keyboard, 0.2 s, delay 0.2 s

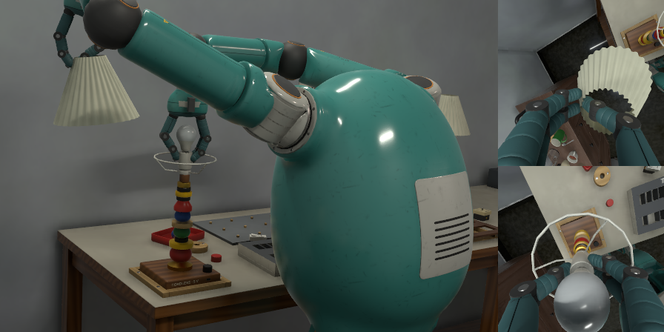R -124 304 1618, -1 100 0, 96 1 27, 20, tips 0 -19 145, 12 17 146, -12 18 146. L -336 99 1445, -21 98 -3, 97 22 9, 0, tips 0 8 145, 12 -6 147, -12 -7 147. Base. Camera 601, 1 19 98, 100 -7 0

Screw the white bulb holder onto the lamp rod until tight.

R> e26 x15 thumb 0 2 0 index 0 -1 0 middle 0 -2 0
